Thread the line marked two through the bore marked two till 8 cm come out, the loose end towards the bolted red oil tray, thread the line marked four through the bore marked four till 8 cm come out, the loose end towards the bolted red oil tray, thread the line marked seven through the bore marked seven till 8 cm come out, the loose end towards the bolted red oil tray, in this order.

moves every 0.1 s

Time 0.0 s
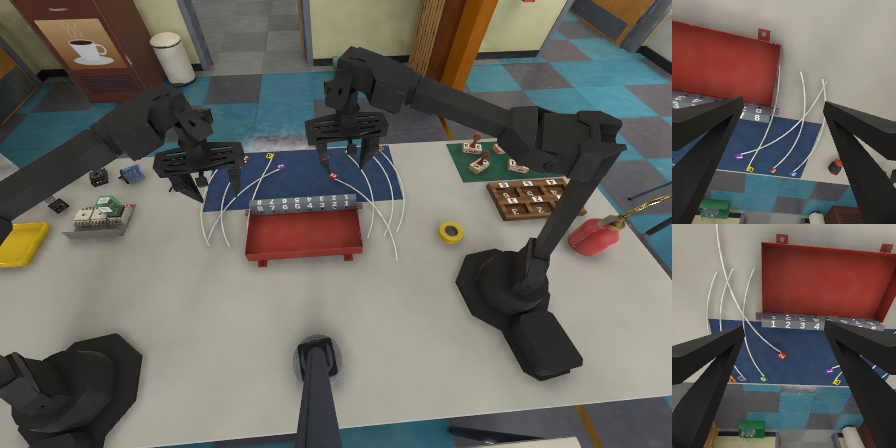C556 R506610364501600500402501478066 L439616349499600499402499478066

R501492500501500502460 L500492500502500498500
R508498497500501503460
R519507492499502503460
R533519486497503504463
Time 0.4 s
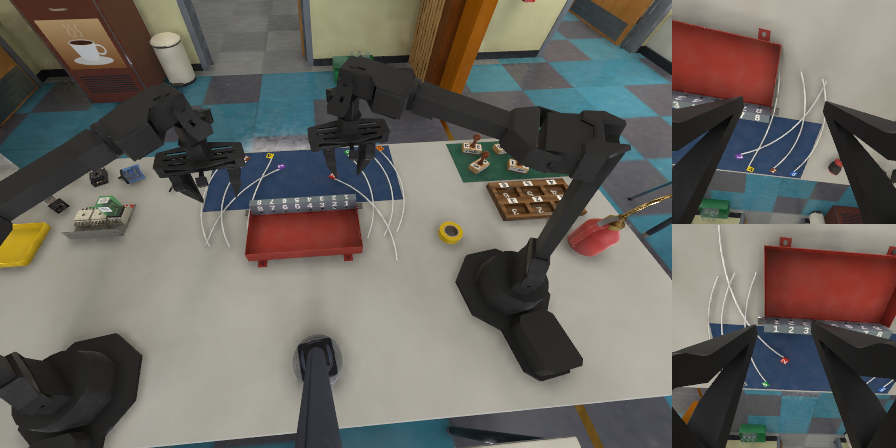C556 R508614363502600497402502479040 L439616349499600499402499478066

R544528481496504504500
R551538478495504503500
R554546476494504502500
R553549476494504502500
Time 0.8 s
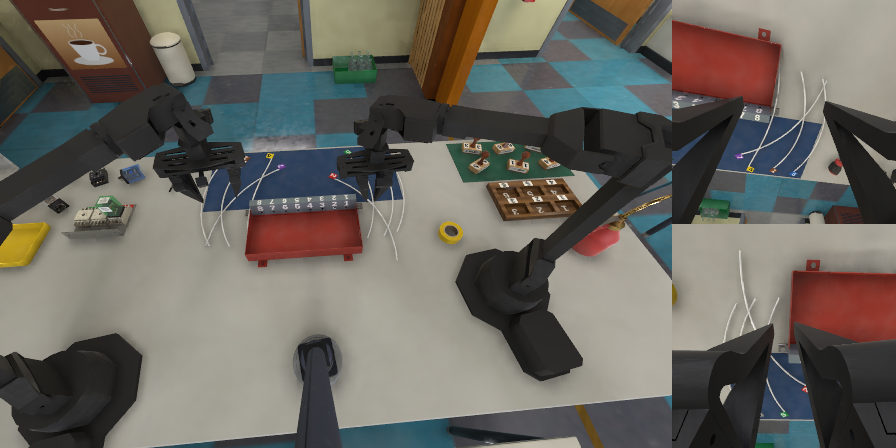C556 R523630356503599490402501483017 L439616349499600499402499478066

R549549477495504502500
R542547480495504502500
R536546482494504501500
R528541486494503500500
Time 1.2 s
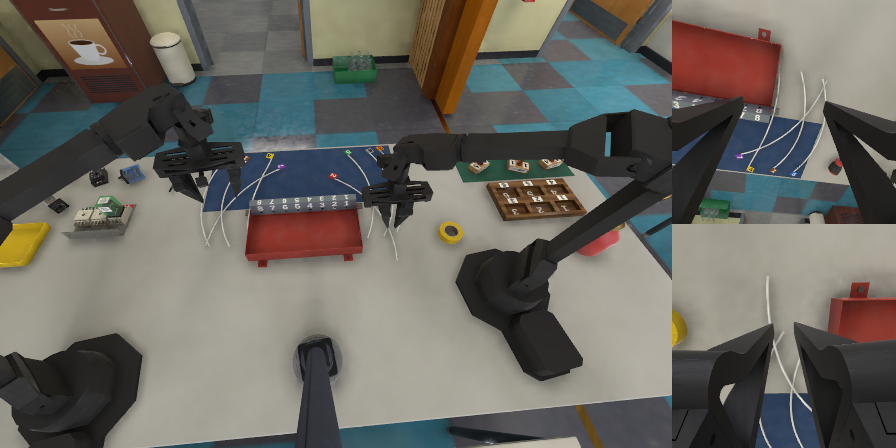C556 R536647349504598482401502486017 L439616349499600499402499478066

R520533489495503500500
R512523493
R507514496
hold
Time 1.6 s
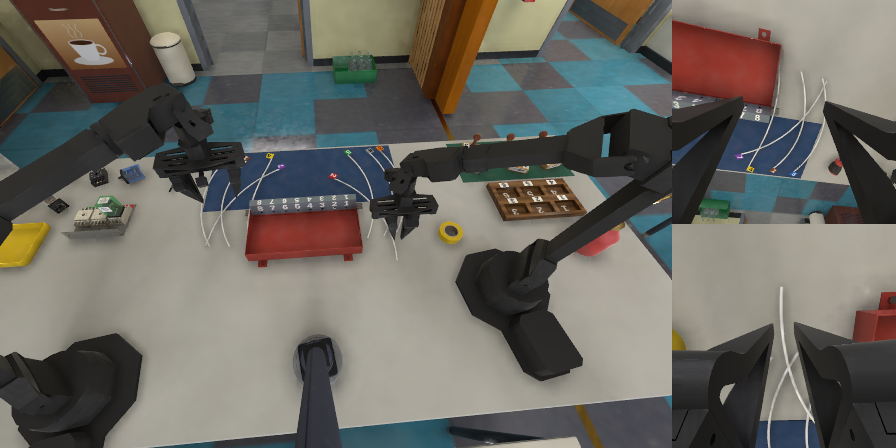C556 R540654347504598479401501488017 L439616349499600499402499478066

hold
R500503501
R501510503500502500500
R502518506499503500500
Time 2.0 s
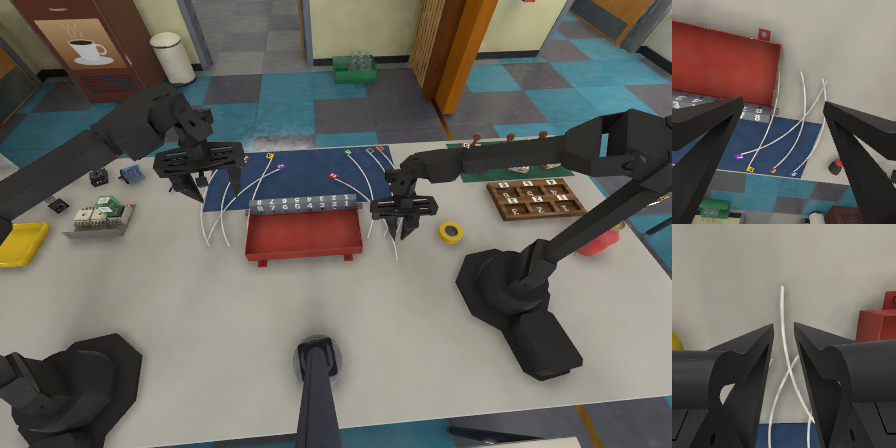C556 R540655347504598479401501489017 L439616349499600499402499478066

R502524507
R502527506
R501525503
R500522501
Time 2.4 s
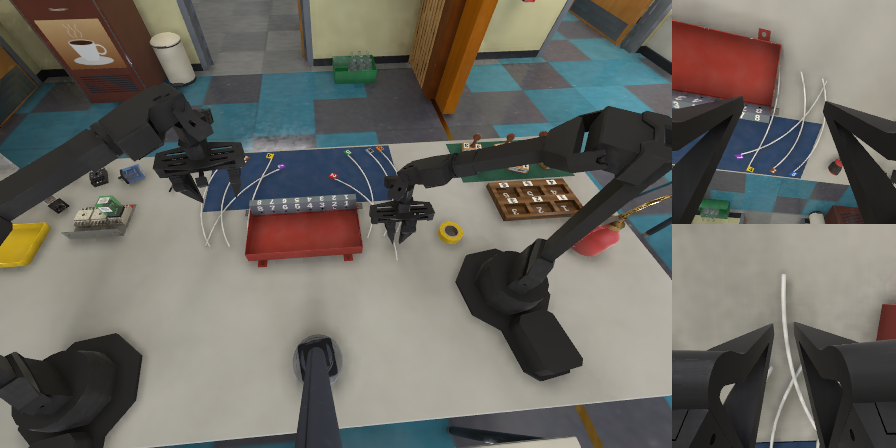C556 R541663349503598479400501490017 L439616349499600499402499478066

R500517500
R500513500
hold
hold
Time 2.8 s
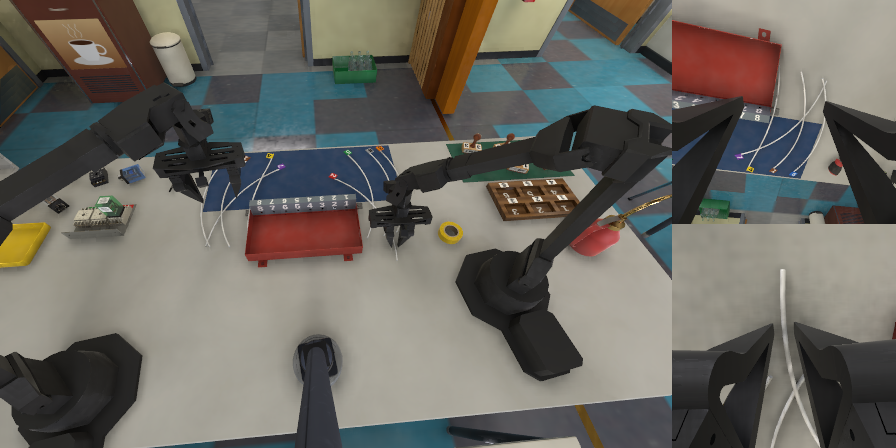C556 R541667349503598478400501491017 L439616349499600499402499478066

hold
R500502500500500500483
hold
hold
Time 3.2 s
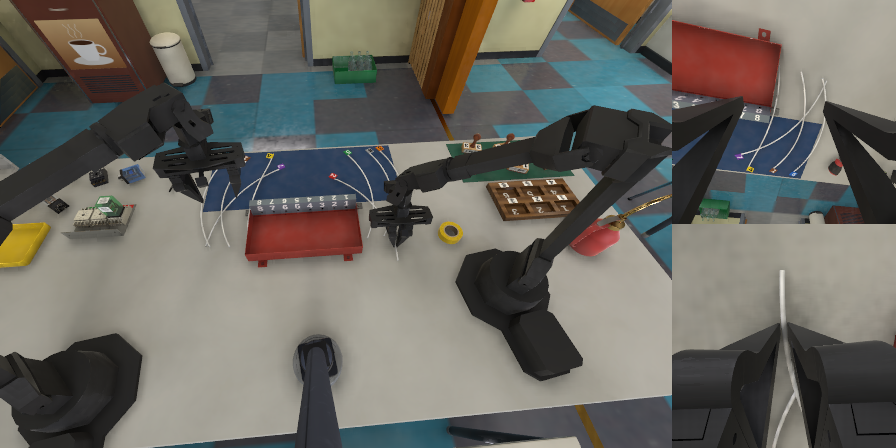C556 R541667349504598478400502491003 L439616349499600499402499478066

hold
R498498500
R495477504502501503500
R492453509503501504500
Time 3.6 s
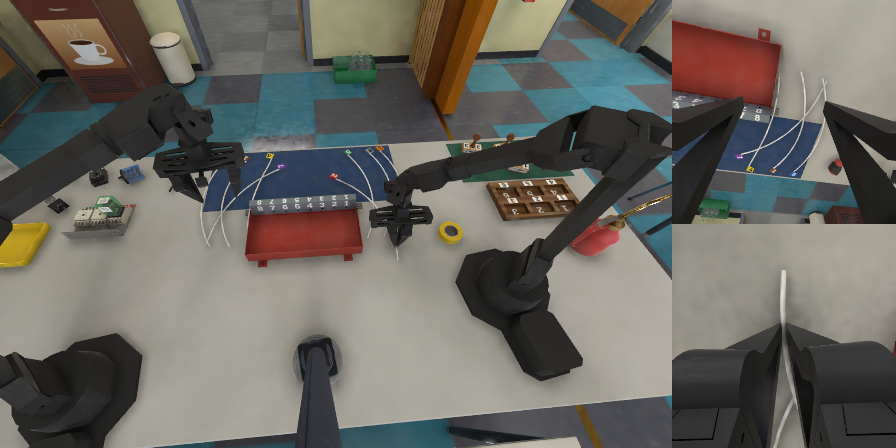C556 R542666348505597478400503491003 L439616349499600499402499478066

R491426514
R491409519
R495403521
R496404523
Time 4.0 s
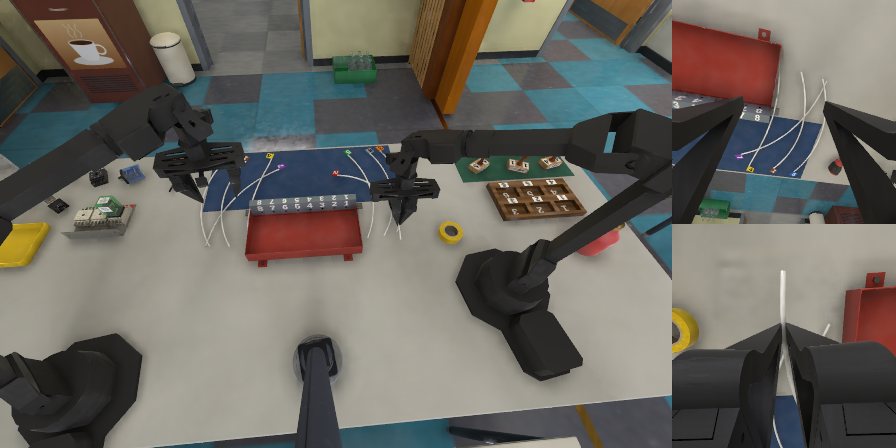C556 R540642353503598479400501491003 L439616349499600499402499478066

R490413532502500502500
R480426542501500501500
R469445555
R461467565
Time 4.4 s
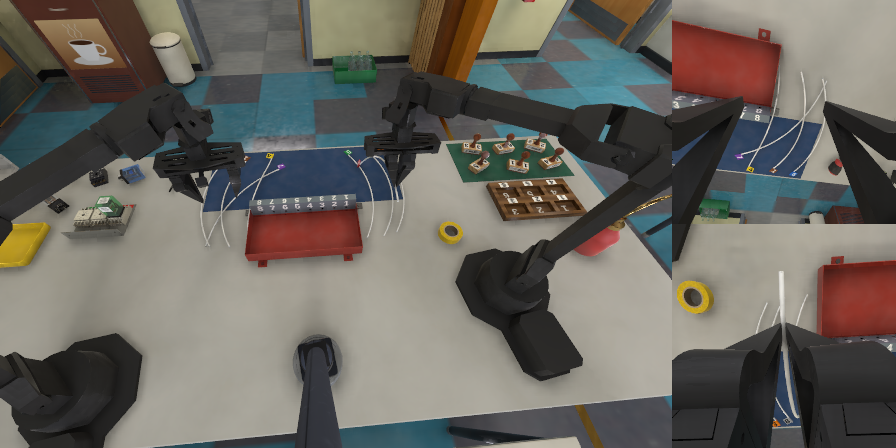C556 R533621366503598479400501491003 L439616349499600499402499478066

R455484570
R451496571
R449509568501501501500
R447521563
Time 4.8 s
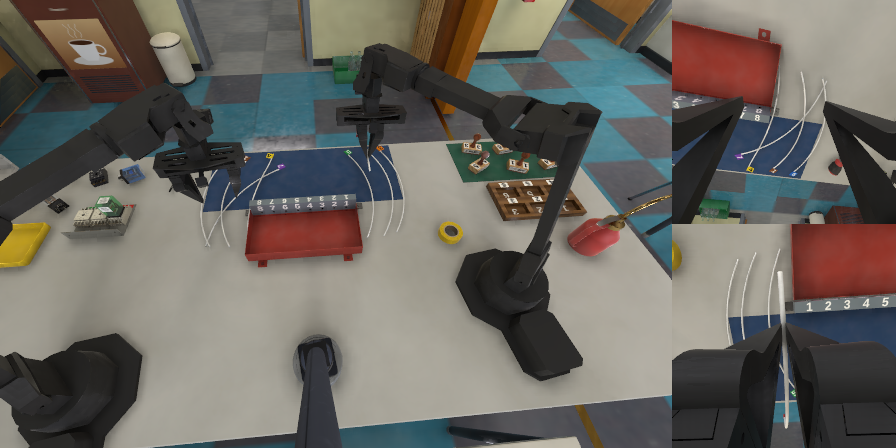C556 R518621387503598479400501491002 L439616349499600499402499478066

R448535551
R452547538501500502500
R462555521500500501500
R471557507
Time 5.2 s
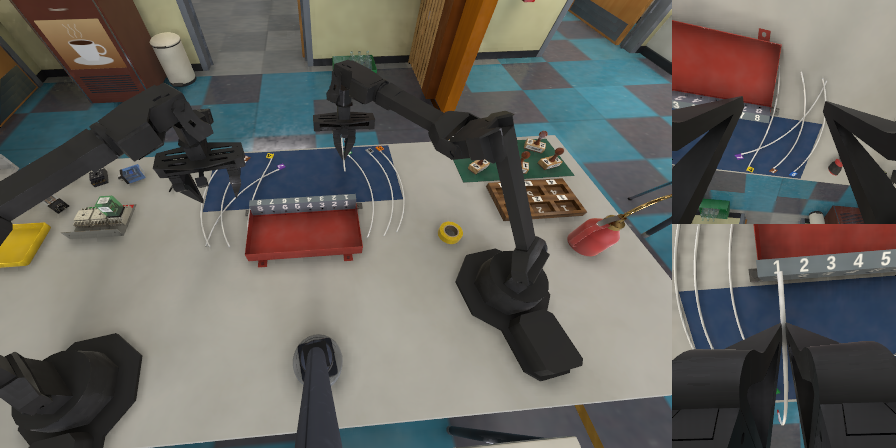C556 R505636398503598478400501491002 L439616349499600499402499478066

R478548500500500500500
R482537498
R489524498
hold
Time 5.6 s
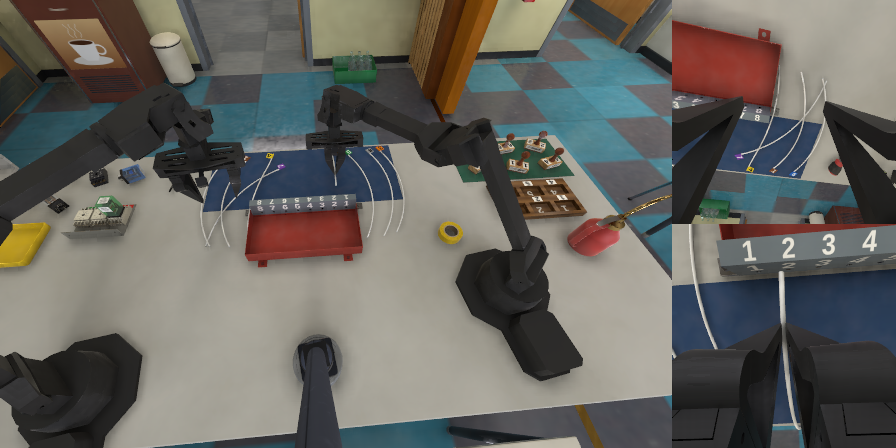C556 R501649398504597478400502491002 L439616349499600499402499478066

R496502499
hold
hold
hold
R496508501
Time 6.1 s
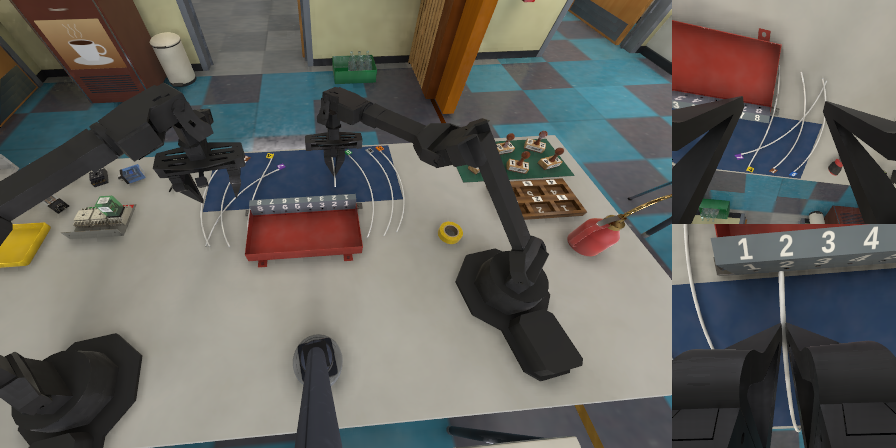C556 R500649398504597478400502491002 L439616349499600499402499478066

R493518502501499501500
R492527503
R492528503501499502500
R492518501503499503500
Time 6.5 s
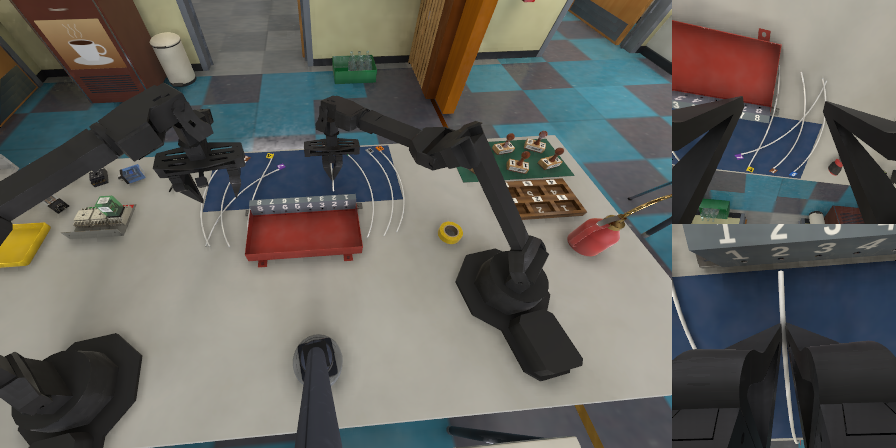C556 R499656399503598478400501491002 L439616349499600499402499478066

R492505498504500504500
R493497493
R494491490503500504500
R495485492
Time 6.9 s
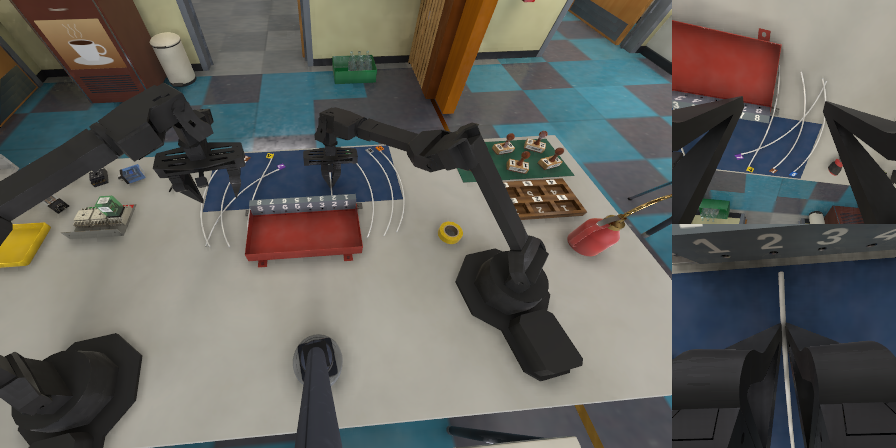C556 R498663398503598479400501491002 L439616349499600499402499478066

R495479496
hold
hold
hold
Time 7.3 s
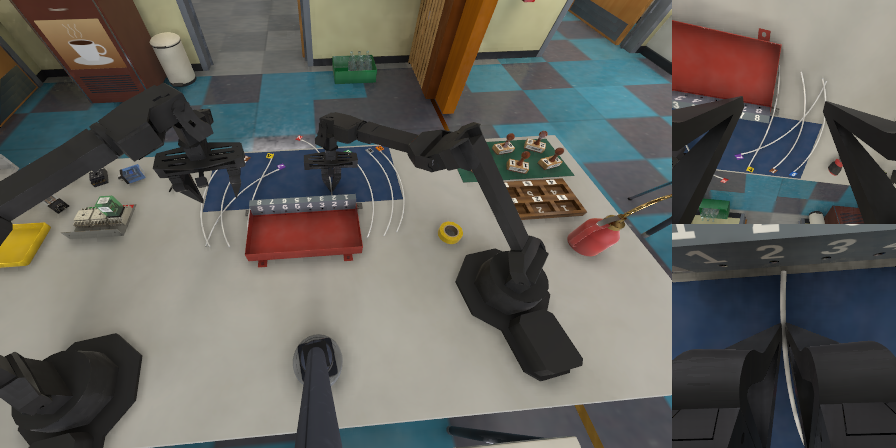C556 R498664396503598479400501491002 L439616349499600499402499478066

hold
hold
R498473502
R501472503
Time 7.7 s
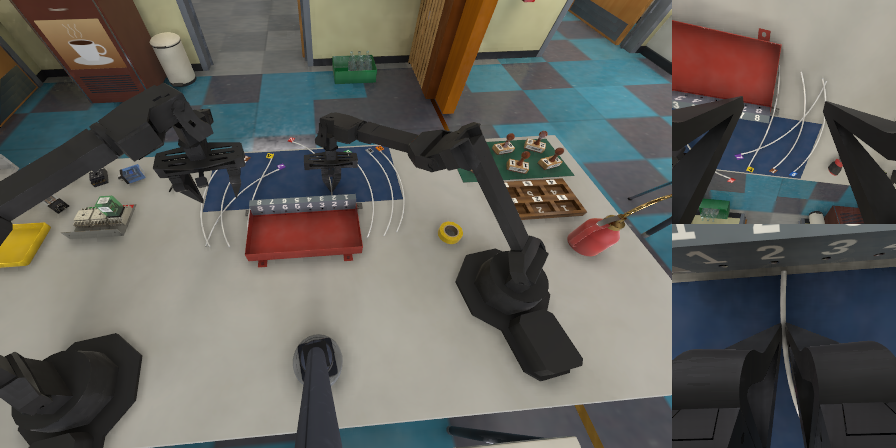C556 R498664396503598479400501491002 L439616349499600499402499478066

hold
hold
R498474505
hold
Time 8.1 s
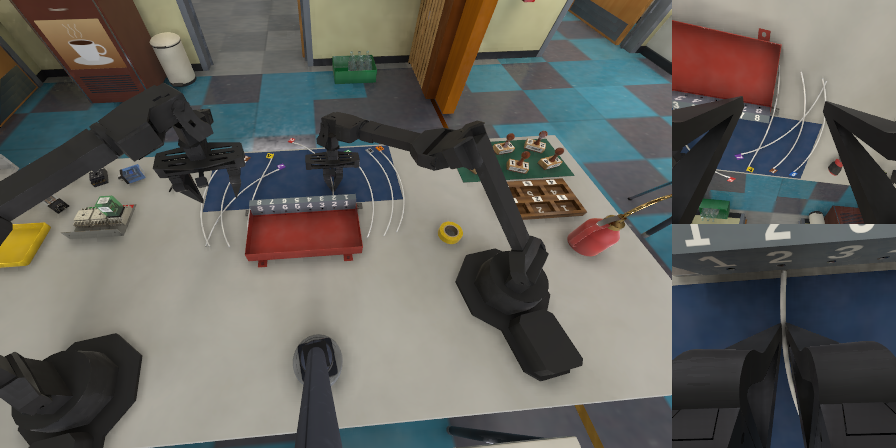C556 R499664396503598479400501491002 L439616349499600499402499478066

hold
R498475504
R498476503
R497476502
R495475500
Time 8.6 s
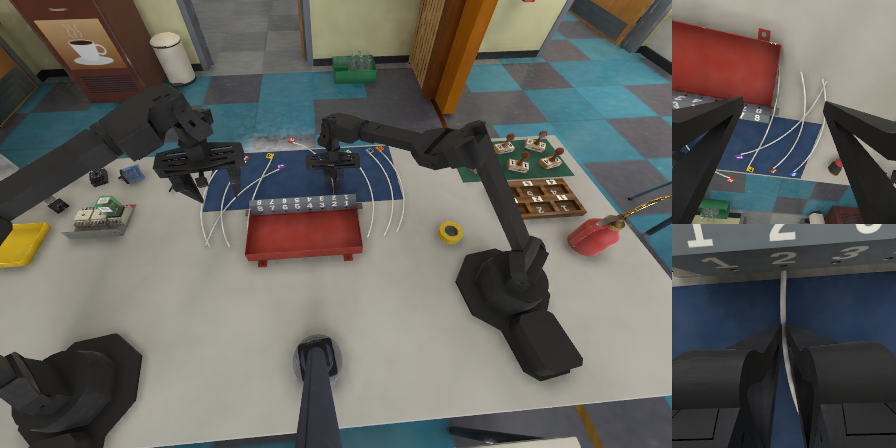C556 R500664395503598479400501491002 L439616349499600499402499478066

R494475499
R494475498
R494475496503500505500
R494476494
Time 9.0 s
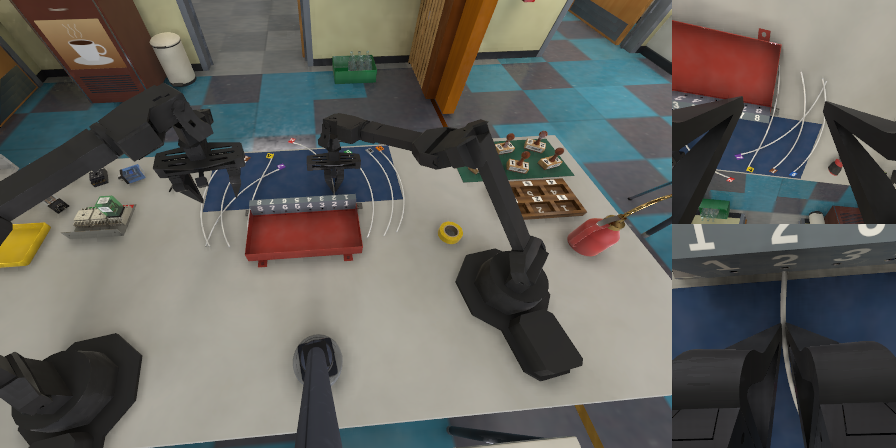C556 R500664395502598479400501492002 L439616349499600499402499478066

R493476494
hold
hold
hold
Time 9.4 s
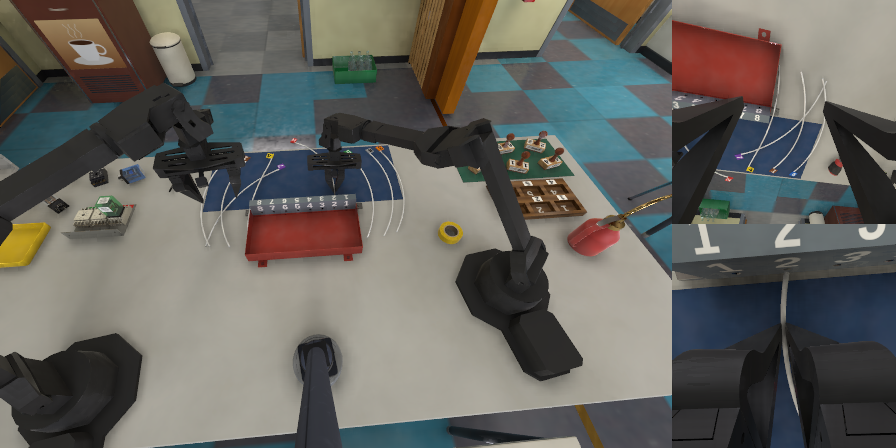C556 R500664395502598480400500492002 L439616349499600499402499478066

hold
R493483507500499502500
R493486516500499500500
R492484513501499501500
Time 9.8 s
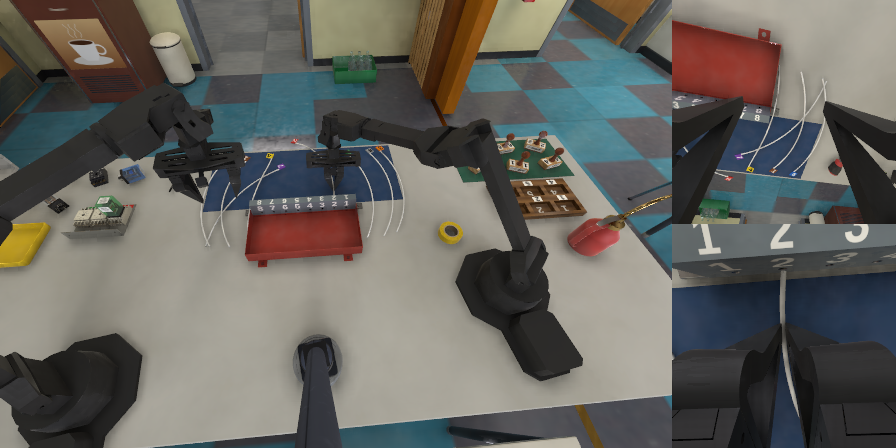C556 R499662396502598480400500491002 L439616349499600499402499478066

R494485505502500503500
R495483499
hold
hold
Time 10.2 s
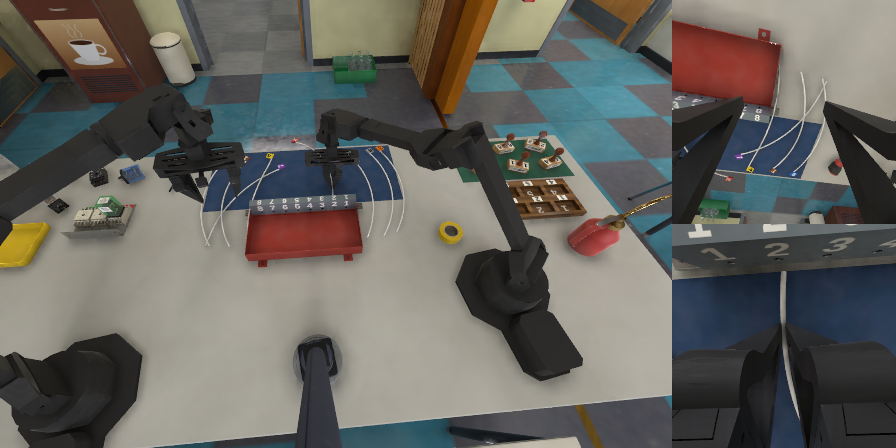C556 R499663397502598479400501491002 L439616349499600499402499478066

hold
hold
R495477501
R496476500504499505500
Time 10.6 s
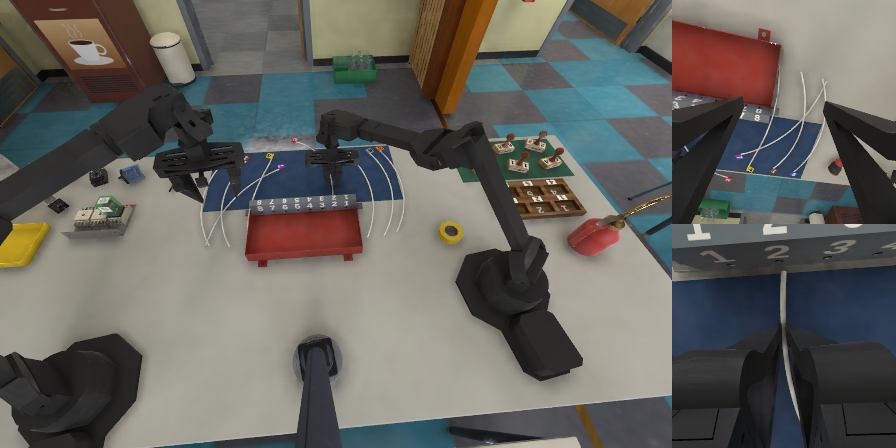C556 R499663397503598479400501491002 L439616349499600499402499478066

hold
hold
R495473502
hold
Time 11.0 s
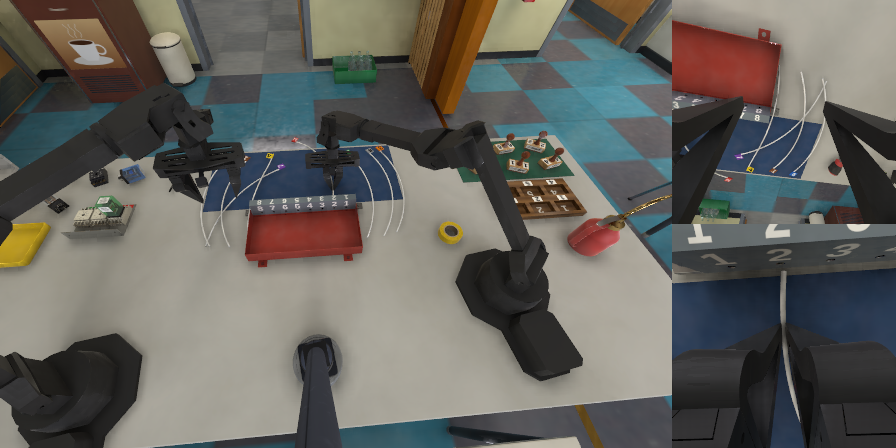C556 R499663396502598479400501491002 L439616349499600499402499478066

hold
R496474502
R496474501
hold
R496474501
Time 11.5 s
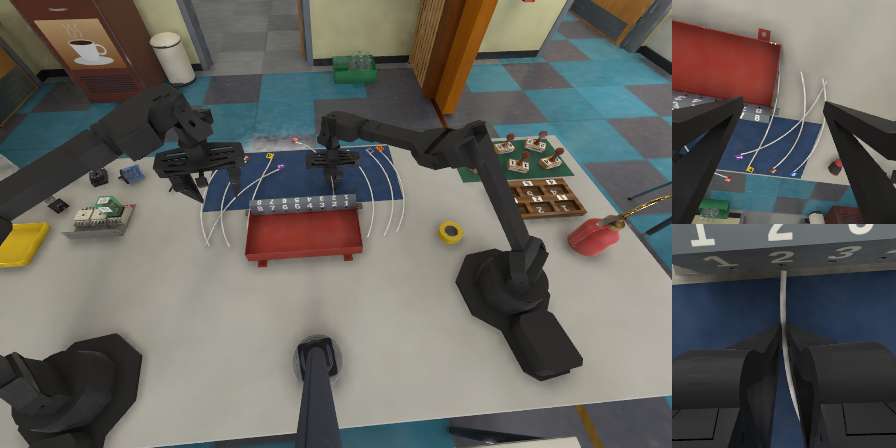C556 R499663396503598479400501491002 L439616349499600499402499478066

R495475501
R495475500
R495475500
R495474499
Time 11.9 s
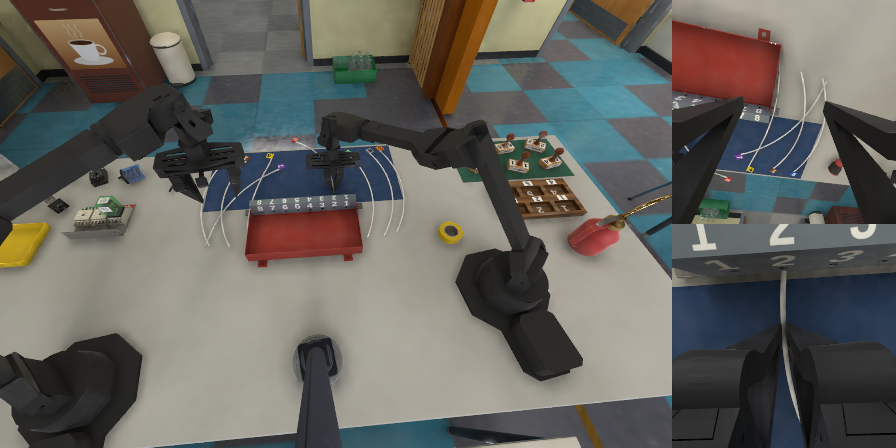C556 R500663395503598479400501491002 L439616349499600499402499478066

R494474498503500505500
R494474496
hold
R494474498
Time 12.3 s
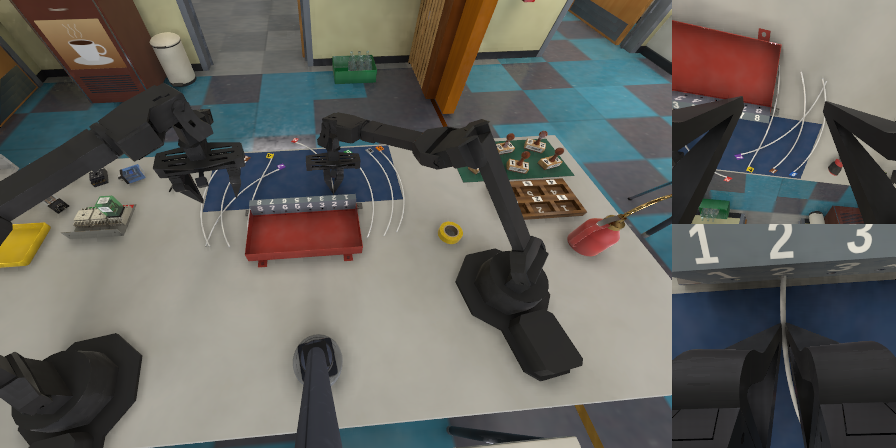C556 R500663394502598478400500491002 L439616349499600499402499478066

hold
hold
hold
R497485494499500502500
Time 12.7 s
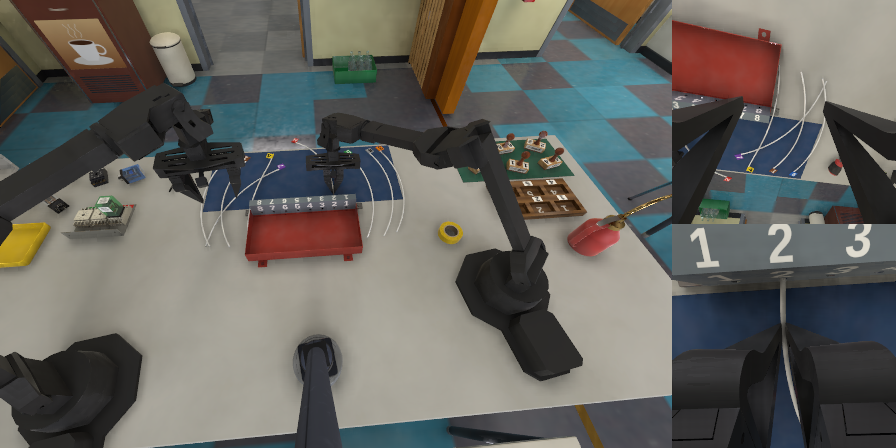C556 R500663394502598478400500491002 L439616349499600499402499478066

R498494487494499500500
R499496482491499500500
R499497481490499500500
R499497482491499500500
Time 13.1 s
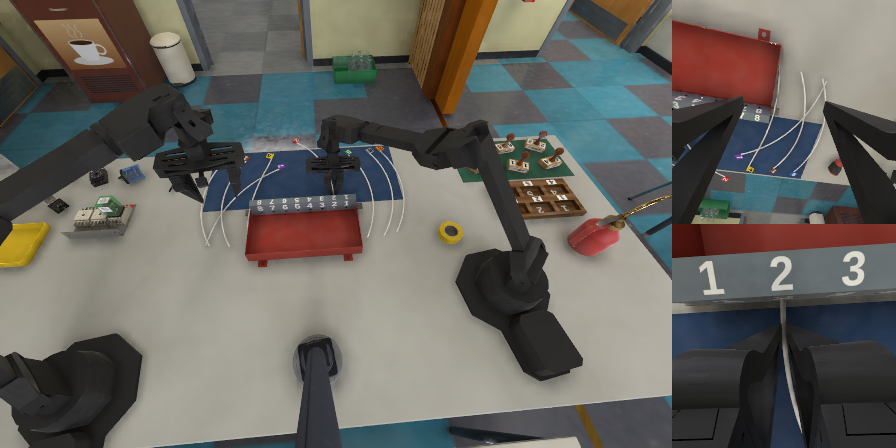C556 R500663390503596472400500491002 L439616349499600499402499478066

R499496483492499500500
R499495487494499500500
R498494491
hold
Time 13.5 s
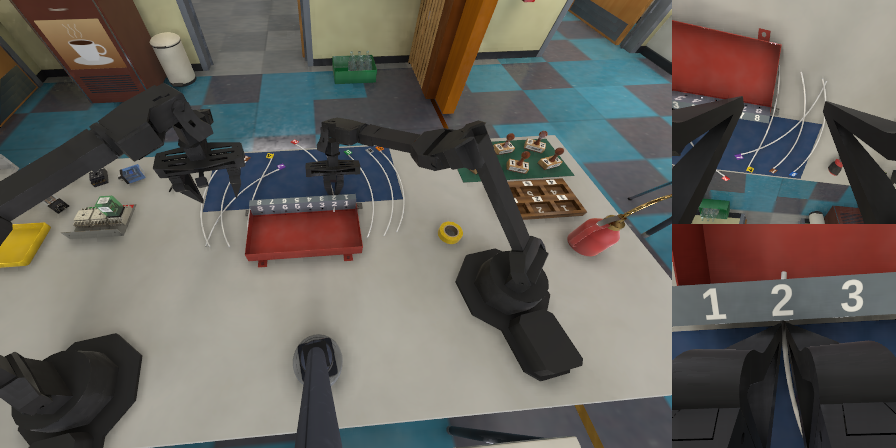C556 R500664386504593465400501490002 L439616349499600499402499478066

hold
hold
hold
R498493499500500502519
hold
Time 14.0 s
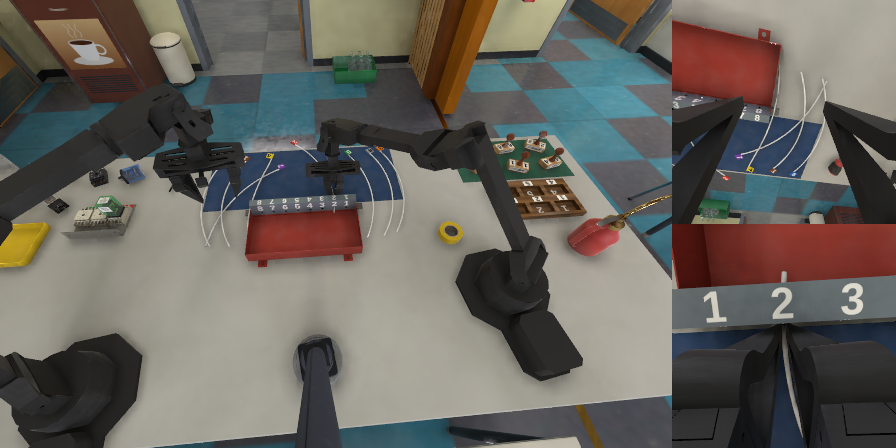C556 R500664386504593464400501490004 L439616349499600499402499478066

R498493499
hold
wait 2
R498488500501499501500
R496468505505499503500
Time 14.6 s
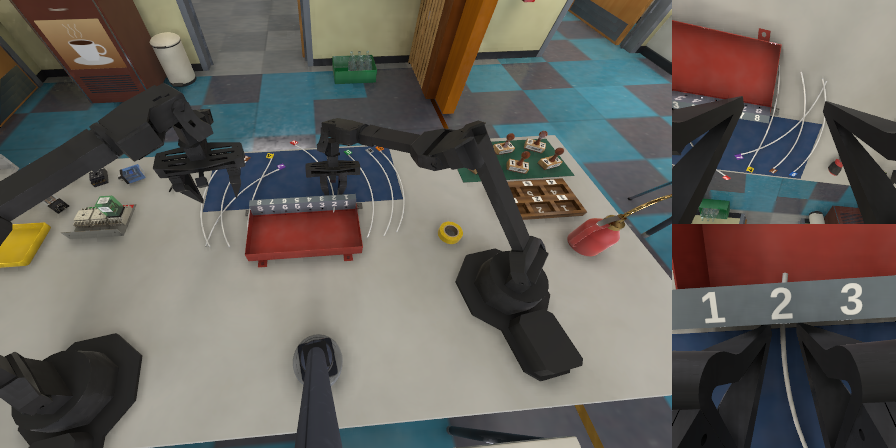C556 R500664386504593464400500490021 L439616349499600499402499478066

R494446510510500505500
R494433511518500506500
R494427507525501507500
R496437494532501507500
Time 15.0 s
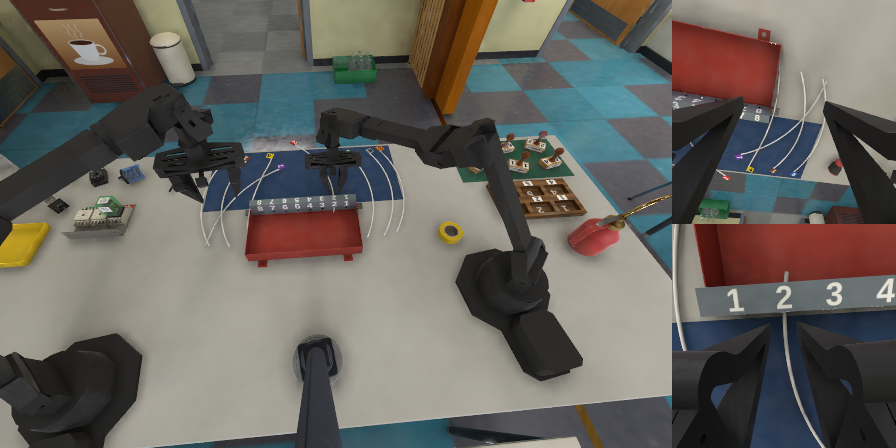C556 R500655388504597474400502491021 L439616349499600499402499478066

R498454479536501507500
R498469468539500507500
R498482465539499507500
R499503471530498505500
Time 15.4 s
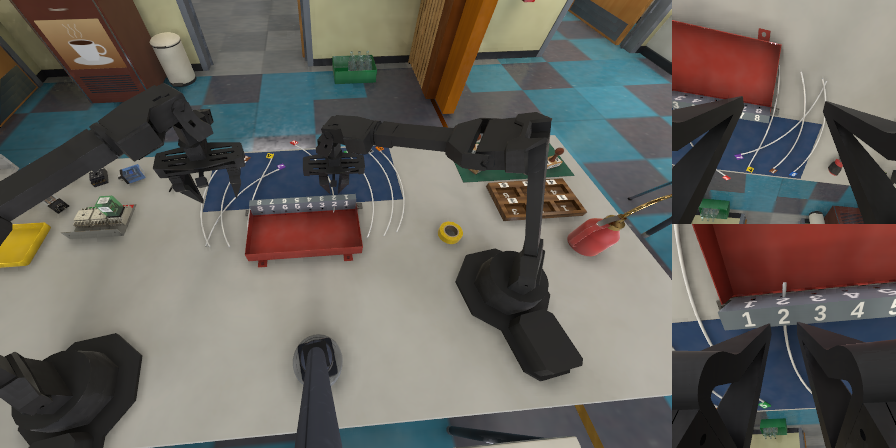C556 R500650381502599511400503494021 L439616349499600499402499478066

R499521481519497503500
R500527493
R500524502505499502500
R500522505
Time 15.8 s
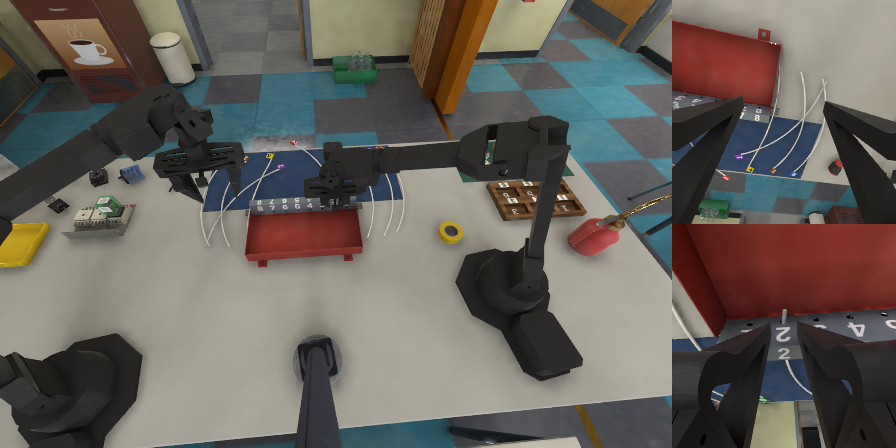C556 R500657376500596527400502493021 L439616349499600499402499478066

R500521505
R500516504
R500512504
R500507504
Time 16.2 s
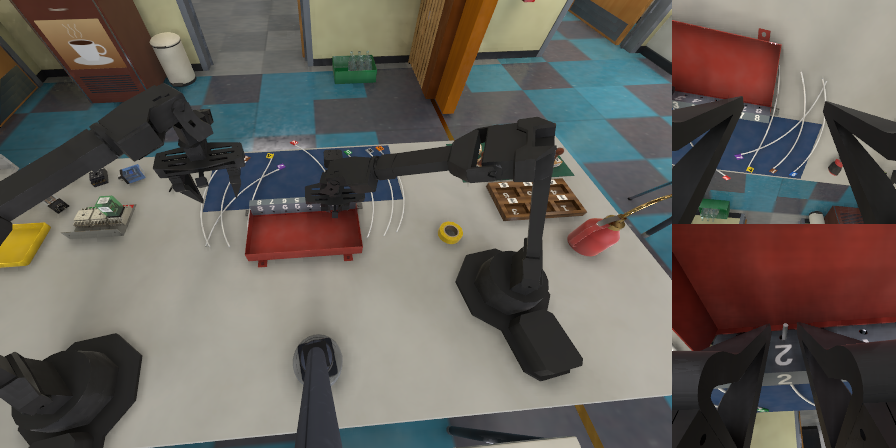C556 R500664377501596527400503493021 L439616349499600499402499478066

R500503503
hold
hold
R500499502500500500479
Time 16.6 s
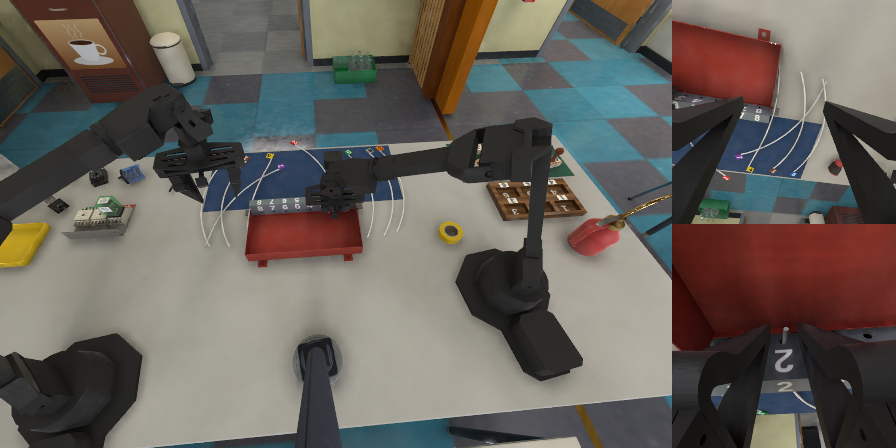C556 R500665377501596527400503493021 L439616349499600499402499478066

R499498502
hold
R498497502
hold
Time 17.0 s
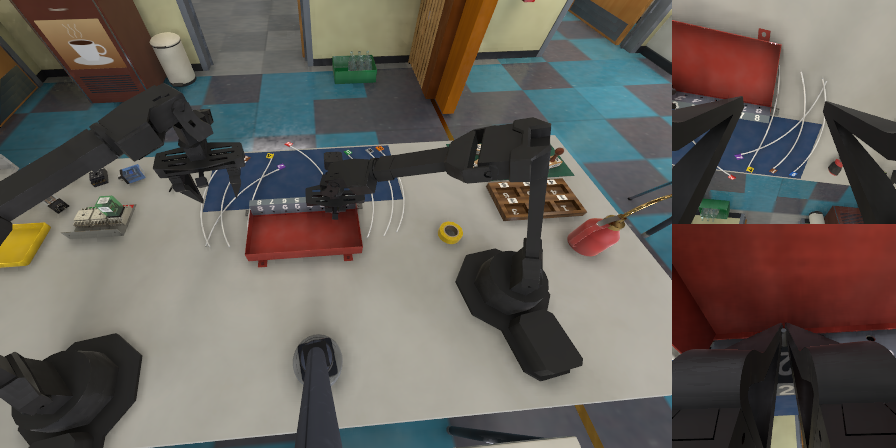C556 R501665377501596527400503493002 L439616349499600499402499478066

hold
R497495501501500502500
R496487493501500503500
R495479484502500505500
